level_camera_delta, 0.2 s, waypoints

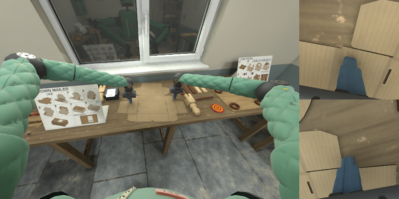R 239 641 705, 0 100 0, 100 0 9, 0. L -175 655 659, -1 100 0, 100 1 1, 0. Base. Head 0 43. Camera 670, 0 69 73, 100 0 0

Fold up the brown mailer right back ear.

R502516500500500499500 L500508500500501499500 B500500500
